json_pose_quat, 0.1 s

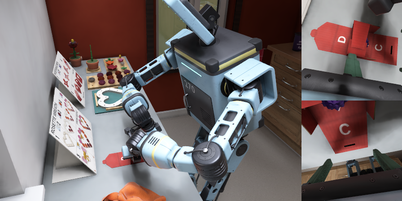R 283 4 50, -44 7 -90, -14 -99 -1, 110. L 436 42 50, -7 -54 -84, -99 14 -1, 0. Base. Camera 702 913 860, -33 -81 -49, -92 39 -2
{"right": {"position": [0.283, 0.004, 0.050], "rotation": [0.019, -0.972, 0.069, 0.226], "gripper": 0.110}, "left": {"position": [0.436, 0.042, 0.050], "rotation": [0.209, 0.629, -0.724, 0.188], "gripper": 0.000}, "base": [0.000, 0.000, 0.000]}

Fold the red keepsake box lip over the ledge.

{"right": {"position": [0.278, 0.004, 0.037], "rotation": [0.008, -0.991, 0.070, 0.110]}, "left": {"position": [0.435, 0.043, 0.045], "rotation": [0.207, 0.630, -0.725, 0.184]}}
